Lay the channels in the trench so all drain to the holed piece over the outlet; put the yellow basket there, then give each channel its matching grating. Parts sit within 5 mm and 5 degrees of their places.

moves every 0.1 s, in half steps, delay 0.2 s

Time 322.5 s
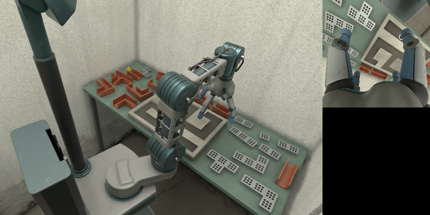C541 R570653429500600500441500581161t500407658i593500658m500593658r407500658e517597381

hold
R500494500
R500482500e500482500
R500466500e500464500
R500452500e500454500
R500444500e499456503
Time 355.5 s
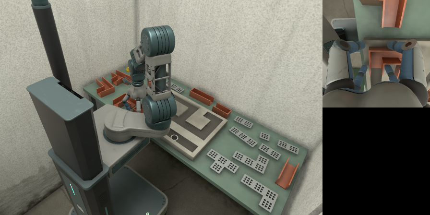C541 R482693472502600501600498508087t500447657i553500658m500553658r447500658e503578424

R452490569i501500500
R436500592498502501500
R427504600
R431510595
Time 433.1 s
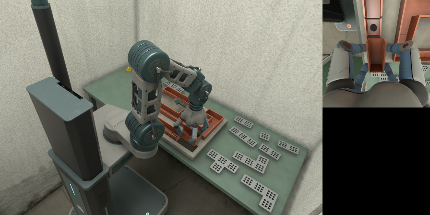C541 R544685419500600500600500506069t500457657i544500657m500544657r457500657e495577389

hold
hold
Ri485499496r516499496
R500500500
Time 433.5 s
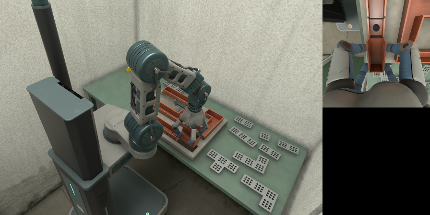C541 R544686419500600500600500506069t500457657i544500657m500544657r457500657e495577389

Ri485499496r516499496
Ri485499496r516499496
Ri485499496r515499496
R500500500500498500500i485499496r515499496
R502504499501498497500i485499496r515499496
R502508499i485499496r516499496
R500510500i485498496r516498496
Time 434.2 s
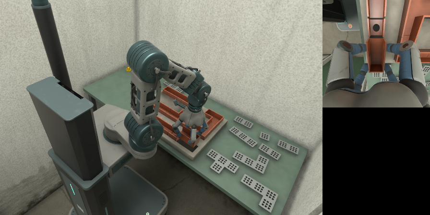C541 R544686418500600500600500506069t500457657i544500657m500544657r457500657e495577389

R497516499i485498496r516498496
R499522498i485498496r515498496
R500524500i485498496r515498496
R501524502i485498496r515498496e516508506
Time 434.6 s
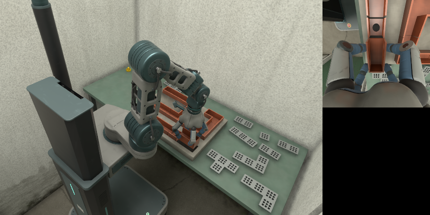C541 R544690418501600500600499506069t500457657i544500657m500544657r457500657e497577390

R500524500i485498496r515498496e515510505
R499524498i484498496r516498496e516510506
R500520500i484498496r516498496
R500516500i484498496r515498496
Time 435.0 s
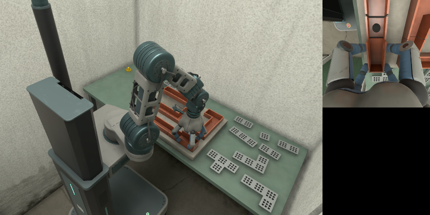C541 R544695418501600500600499506069t500457657i544500657m500544657r457500657e500579391

R498510501i485498496r515498496
R498508501i485498496m499485496r515498496
Ri485498496m499485496r515498496
Ri484498496m499484496r515498496
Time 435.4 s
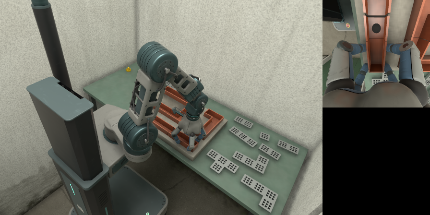C541 R544698418501600500600499506069t500457657i544500657m500544657r457500657e502580393

Ri484498496m499484496r516498496
Ri484498496m499484496r515498496
Ri484498496m499484496r515498496
Ri484498496m499485496r515498496
Ri485498496m499485496r515498496
Rt500507499i488498497m499488497r512498497
Rt500502499i496499499m500496499r504499499
Rt500499500i501500500m500501500r499500500
Rt500497500i503500500m500503500r497500500
Rt500495500i505500500m500505500r495500500
Rt500493500i507500500m500507500r492500500
hold
Rt500497501i503500501r497500501
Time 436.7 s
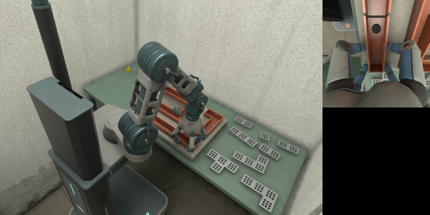C541 R544698418501600500600499506078t500452657i548500657m500548657r452500657e502580393

R500498500m500501501
R500488500
R500474500
R497464507500498500500
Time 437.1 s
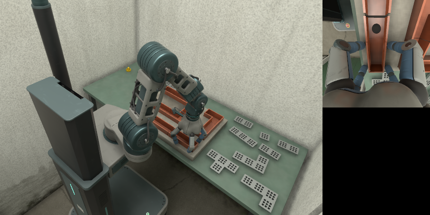C541 R544698418501600500600499506086t500448657i552500658m500553657r448500658e501579392

R492460517500494500500t500506500i494500500m500494500r507500500
R478474543501488502500t500512500i488500500m500488500r513500500
R465490568501480502500t500512500i488500500m500487500r513500500
R455500592499474503500t500512500i487500500m500487500r513500500
